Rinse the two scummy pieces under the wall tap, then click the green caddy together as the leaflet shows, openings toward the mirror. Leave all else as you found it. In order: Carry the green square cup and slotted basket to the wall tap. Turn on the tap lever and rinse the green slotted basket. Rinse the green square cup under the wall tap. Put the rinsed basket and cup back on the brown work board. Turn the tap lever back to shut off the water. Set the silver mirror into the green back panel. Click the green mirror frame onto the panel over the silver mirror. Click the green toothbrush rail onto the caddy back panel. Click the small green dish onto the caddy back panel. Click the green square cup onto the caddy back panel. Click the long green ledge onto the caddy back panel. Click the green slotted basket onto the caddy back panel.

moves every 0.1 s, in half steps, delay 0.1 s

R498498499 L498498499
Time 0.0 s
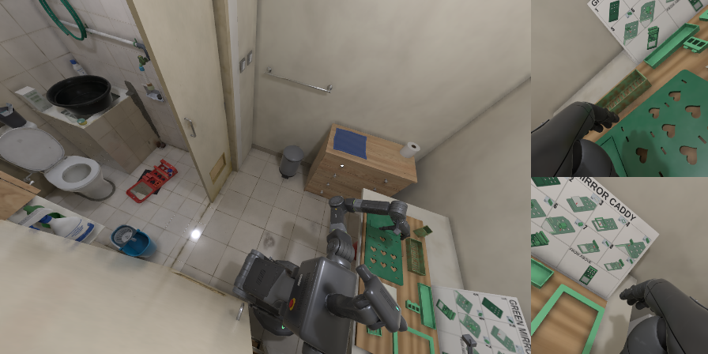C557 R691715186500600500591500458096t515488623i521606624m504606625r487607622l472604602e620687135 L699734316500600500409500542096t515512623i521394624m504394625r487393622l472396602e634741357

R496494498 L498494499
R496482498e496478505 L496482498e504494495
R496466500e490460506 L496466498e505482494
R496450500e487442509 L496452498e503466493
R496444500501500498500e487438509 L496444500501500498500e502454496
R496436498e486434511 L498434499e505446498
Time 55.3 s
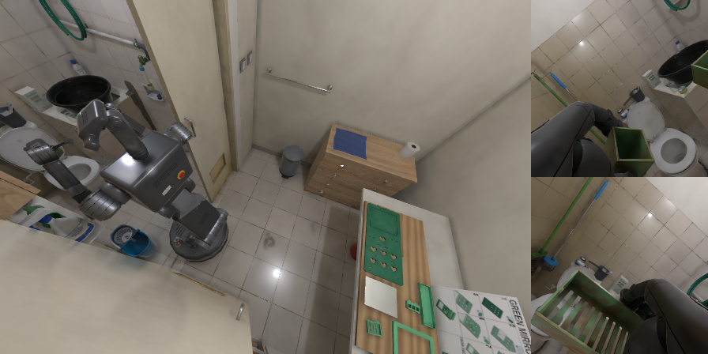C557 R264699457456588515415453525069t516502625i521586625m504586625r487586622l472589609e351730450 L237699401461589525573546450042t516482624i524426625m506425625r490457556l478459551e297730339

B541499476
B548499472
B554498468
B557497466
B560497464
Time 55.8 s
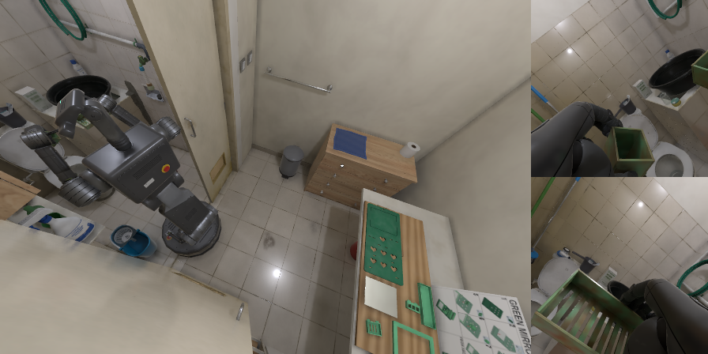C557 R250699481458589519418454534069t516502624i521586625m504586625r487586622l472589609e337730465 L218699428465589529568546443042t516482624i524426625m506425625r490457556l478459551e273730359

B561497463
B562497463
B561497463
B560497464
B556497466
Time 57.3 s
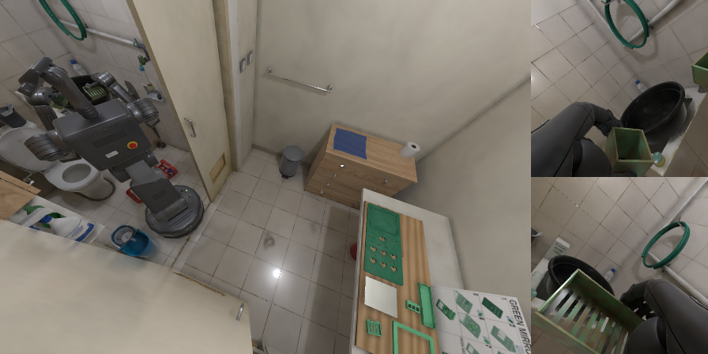C557 R234699544464589529430454554069t516502625i521586625m504586625r487586622l472589609e313730505 L189699501473589537550546427042t514482624i524426625m506424625r490457556l478459551e223730420

Rt500528499 B512508457
B516510445
B520512435
B521512429
Lt504463488 B523513423
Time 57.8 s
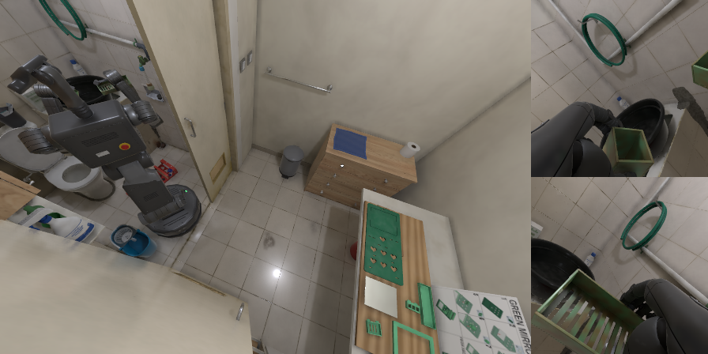C557 R250699560471589536442454567069t516502625i521587625m504586625r487586622l472589609e321730506 L197700527482589542535546418042t514482624i524426625m506424625r490457556l478459551e215730441

B523513422
B522513423
B520512428
B519512435
B516510445
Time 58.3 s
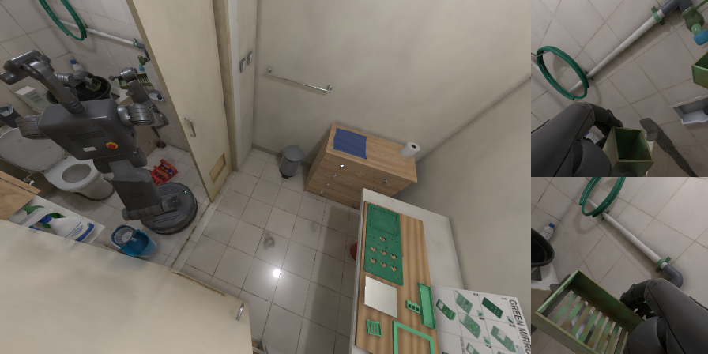C557 R278699575481589542462454580069t516502625i521587625m504586625r487586622l472589609e331730504 L218699557493589545512546412042t515482624i524426625m506424625r490457556l478459551e212730469

B513508457
B508505470
B504503485
hold
hold
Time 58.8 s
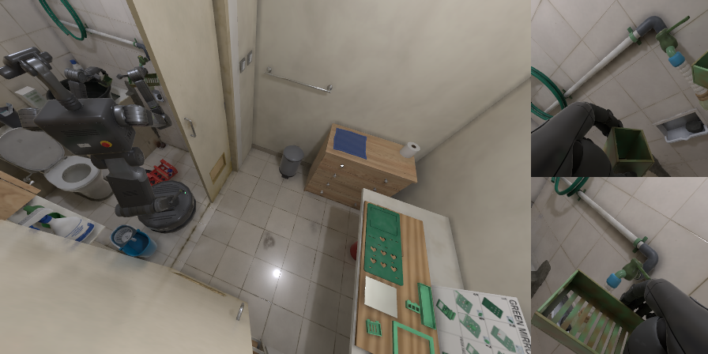C557 R288699578485589544470454583069t516502625i521587625m504586625r487586622l472589609e334730502 L227700567498589545503546411042t515482624i524426625m506424625r490457556l478459551e213730479

hold
hold
hold
hold
hold
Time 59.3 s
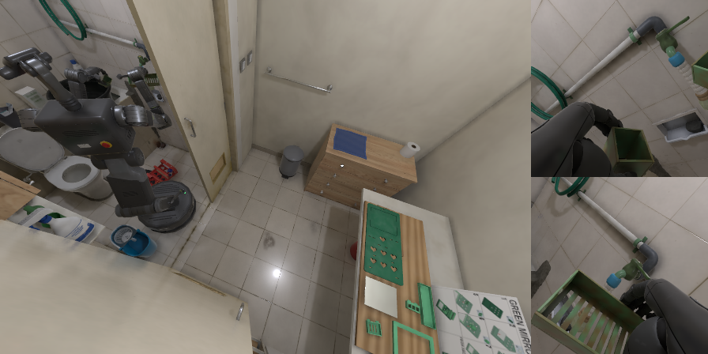C557 R288699578485589544470454583069t516502625i521587625m504586625r487586622l472589609e334730502 L227700566498589545503546411042t515482624i524426625m506424625r490457556l478459551e213730479

hold
Ri500505500r501495499
Ri500511499
Ri501511498
Rt498523498i502511498m500489499r501492500 Lt505463488
Rt497521498i502511498r501491500
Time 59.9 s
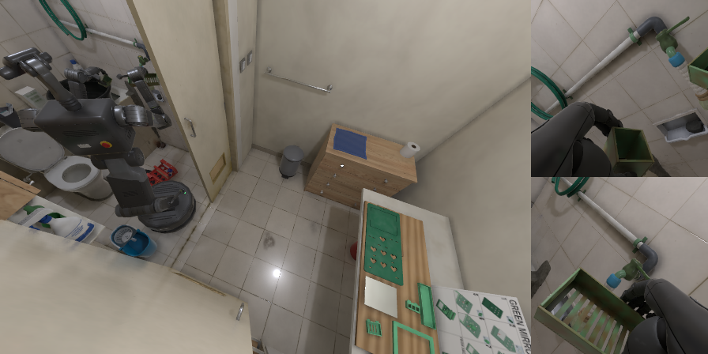C557 R288699578485589544470454583072t518506625i521598624m503590625r487589621l472589609e334730502 L227699566498589546503546411042t515482624i524426625m506424625r490457556l478459551e213730479

Rt496521498i502511497
Ri501511496
Ri501510496m501488499
Rt496521498i501510495
Ri501510495
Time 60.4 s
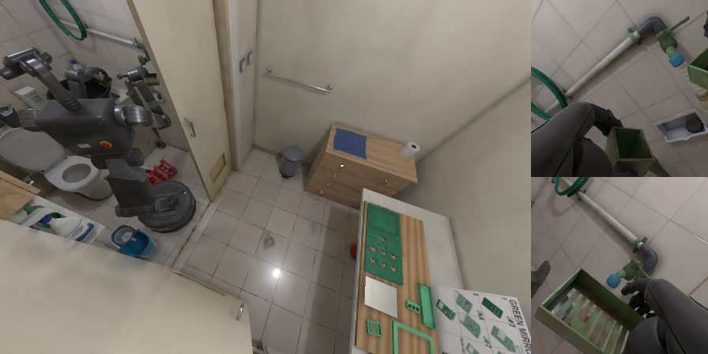C557 R288699578485589544470454583081t517506625i524615619m503590625r487588621l472589609e334730502 L227699566498589546503546411042t516483624i524426625m506425625r490457556l478459551e213730479

hold
hold
R517490492498500499500e524492509 L490486502500508500500e471486506
R536484484496500498500e550484517 L478472509500518500500e440470509
R559474477494500499500e579474524 L464456516500530500500t502463488e418452514
